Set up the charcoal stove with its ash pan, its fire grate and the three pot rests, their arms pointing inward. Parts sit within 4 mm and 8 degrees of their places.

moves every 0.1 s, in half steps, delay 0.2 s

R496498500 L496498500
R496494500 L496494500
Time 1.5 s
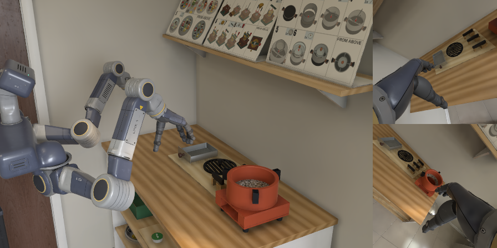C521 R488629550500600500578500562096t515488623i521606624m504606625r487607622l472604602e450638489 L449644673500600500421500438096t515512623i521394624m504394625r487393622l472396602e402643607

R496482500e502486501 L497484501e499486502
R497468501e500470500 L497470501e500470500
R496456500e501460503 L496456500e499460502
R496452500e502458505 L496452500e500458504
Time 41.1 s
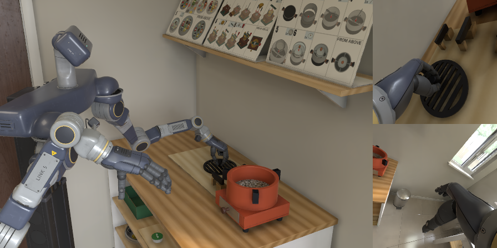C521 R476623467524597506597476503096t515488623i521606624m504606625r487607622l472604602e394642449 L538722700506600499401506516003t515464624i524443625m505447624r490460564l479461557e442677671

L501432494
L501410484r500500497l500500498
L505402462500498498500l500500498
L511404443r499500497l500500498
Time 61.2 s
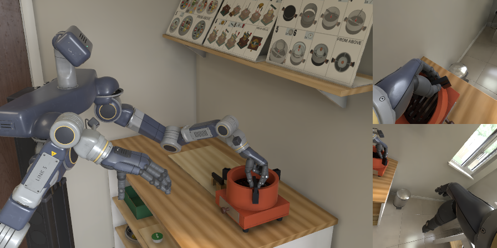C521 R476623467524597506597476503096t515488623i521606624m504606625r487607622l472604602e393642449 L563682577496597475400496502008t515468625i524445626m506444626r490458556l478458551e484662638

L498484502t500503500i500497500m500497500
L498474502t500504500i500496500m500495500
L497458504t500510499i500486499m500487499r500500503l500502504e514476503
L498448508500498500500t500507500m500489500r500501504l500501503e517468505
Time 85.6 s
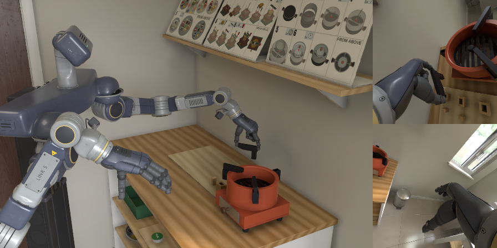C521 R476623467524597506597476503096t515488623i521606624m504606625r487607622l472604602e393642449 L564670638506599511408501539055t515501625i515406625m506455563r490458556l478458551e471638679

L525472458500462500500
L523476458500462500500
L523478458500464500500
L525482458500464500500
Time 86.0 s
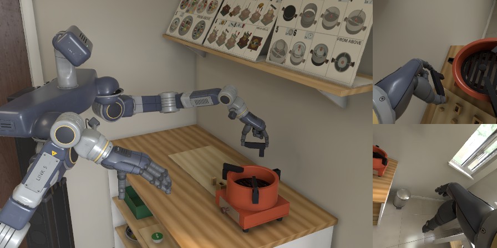C521 R476623467524597506597476503096t515488623i521606624m504606625r487607622l472604602e393642449 L570664628502599512401501511055t515501625i515406625m506455563r490458556l478458551e481632670

L525484458500462500500
L524492460500462500500e537474434
L524496460500464500500
L521502463500466500500
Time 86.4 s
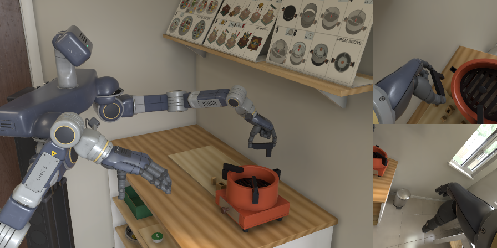C521 R476623467524597506597476503096t515488623i521606624m504606625r487607622l472604602e393642449 L576662619498599512402500482055t515501625i515406625m506455563r490458556l478458551e490626656

L517512467500470500500
L513520474502476498500
L512524480502480498500
L507526487500486500500
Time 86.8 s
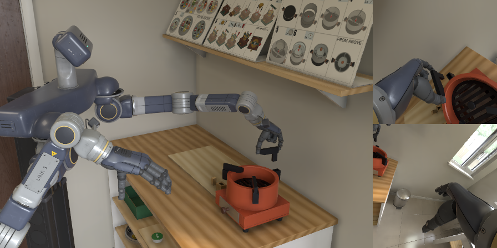C521 R476623467524597506597476503096t515488623i521606624m504606625r487607622l472604602e393642449 L581664611495599511408500460055t515501625i515406625m506455563r490458556l478458551e495625642

L501522494
L498514500500498498500
hold
hold
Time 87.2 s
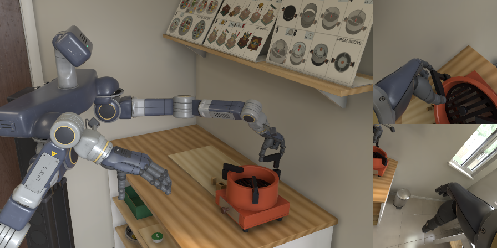C521 R476623467524597506597476503096t515488623i521606624m504606625r487607622l472604602e393642449 L582670609494599511411500454055t515501625i515406625m506455563r490458556l478458551e496627637

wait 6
L497498504
hold
hold
L497502504
L498506502502502500500
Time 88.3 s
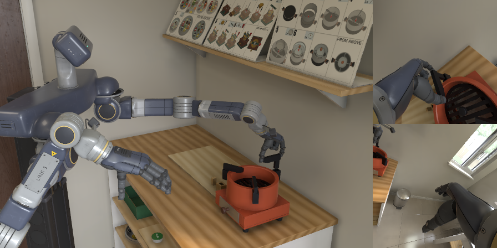C521 R476623467524597506597476503096t515488623i521606624m504606625r487607622l472604602e393642449 L582670609495599511411501454055t515501625i515406625m506455563r490458556l478458551e496627637

L498506502
L496506501500500500500
L496510501
L498512502
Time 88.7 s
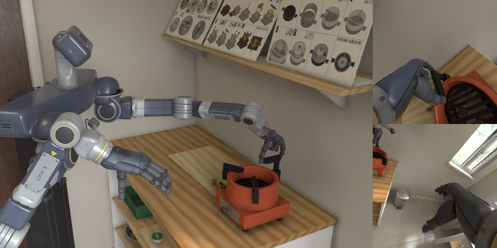C521 R476623467524597506597476503096t515488623i521606624m504606625r487607622l472604602e393642449 L582671609495599512411501455055t515501625i515406625m506455563r490458556l478458551e496628637

L498508502
hold
hold
hold
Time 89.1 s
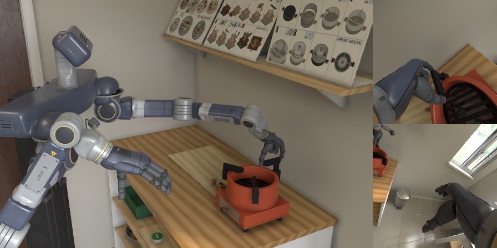C521 R476623467524597506597476503096t515488623i521606624m504606625r487607622l472604602e393642449 L582674609494599512411501455055t515501625i515406625m506455563r490458556l478458551e496629636

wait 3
L498506502
L498518502502500498500t499477500r500499500
L498526502
L498526502
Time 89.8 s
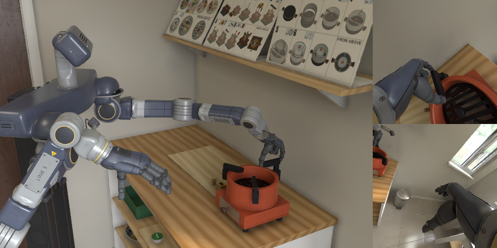C521 R476623467524597506597476503096t515488623i521606624m504606625r487607622l472604602e393642449 L582676609495599513411501454055t515501625i515406625m506455563r490458556l478458551e496630636

L497520504
L495512503e500502498
Le503496496
L498498502t501476500
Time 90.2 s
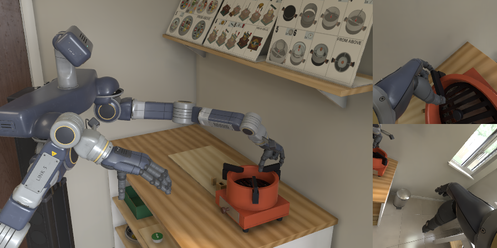C521 R476623467524597506597476503096t515488623i521606624m504606625r487607622l472604602e393642449 L582681609495599513411501455055t514501624i515406625m506455563r490457556l478458551e495632636

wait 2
Lt501488501i501512501
L498496502t500501500i500501500
L498494502t500502500i500498500
L498490502t500502500i500497500
L495484503t500503500i500496500
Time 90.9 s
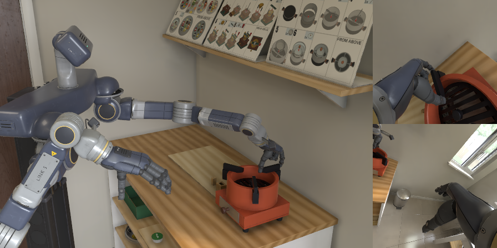C521 R476623467524597506597476503096t515488623i521606624m504606625r487607622l472604602e393642449 L582681609495599513411502455059t514504624i515405625m506455563r490457556l478458551e495632636

L495476503t500507499i500493499m500501503r500501502l500501501
L498460502t500508499i500492499m500500506r500503503l501503503
L493444503t501505499m500500506r500502506l501502505
L473440505500506502500m500500506r500501504
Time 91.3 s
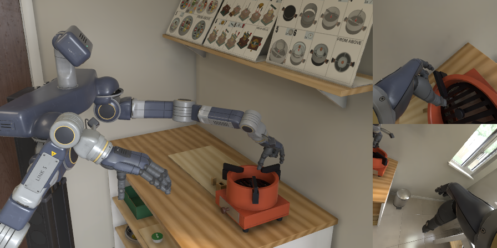C521 R476623467524597506597476503096t515488623i521606624m504606625r487607622l472604602e393642449 L582675609495599513411502455069t514510623i515397624m506456566r490459558l478459552e496629636

L449444510500514500500m500501505r500500503l500500502e488482559
L426448516500520500500m500501504r500500502l500500503e476490583
L406452520500526502500m500500503r500500502e465492593
L396464520498528502500r500500502e457498593
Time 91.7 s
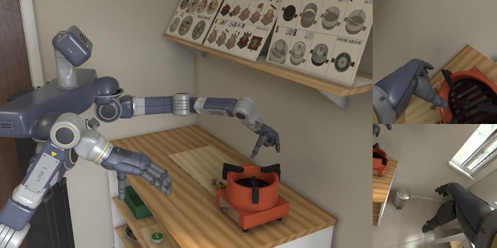C521 R476623466524597506597476503096t515488623i521606624m504606625r487607622l472604602e393642449 L572663611497599514407502463070t515512623i515396624m506457573r490460562l478461556e493625649

L390476519500530502500r500500502l500500502
L388484519500530502500r500500502
L388490519500530502500r500500502l501500501
L388494519500530502500e440514568
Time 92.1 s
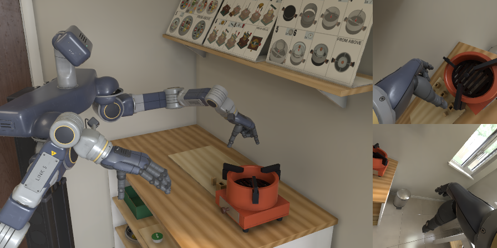C521 R476623467524597506597476503096t515488623i521606624m504606625r487607622l472604602e393642449 L549657615500599514401502484071t515512623i515396624m506456574r490460565l478461559e482627668

L390498519500530502500e437514559
L399498517499528504500e439518553
L409498515499526504500e442518544
L424500514500522502500e449518533
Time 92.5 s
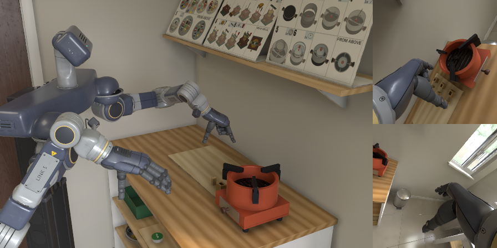C521 R476623467524597506597476503096t515488623i521606624m504606625r487607622l472604602e393641449 L526656619503599514400502507071t515512623i515396624m506456574r490460566l479461559e469631682

L437500510500518502500e456516526
L452500507500512502500e468512518
L466500506500508502500e477508512
L483500503
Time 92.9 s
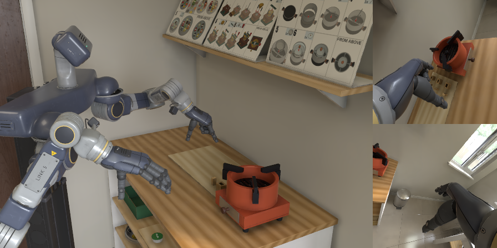C521 R476623467524597506597476503096t515488623i521606624m504606625r487607622l472604602e394642449 L512656621505599514402502520071t515512623i515396624m506456574r490460566l479461559e459634688

L494500501500502500500
hold
hold
hold
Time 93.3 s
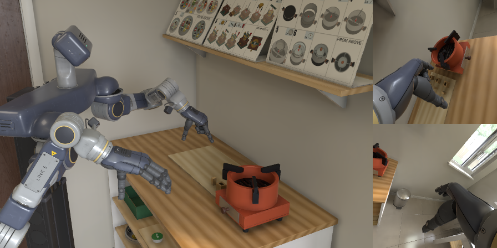C521 R476623467524597506597476503096t515488623i521606624m504606625r487607622l472604602e394641449 L510656621505599514403501522071t515512623i515396624m506456574r490460566l479461559e457635689

hold
hold
hold
hold
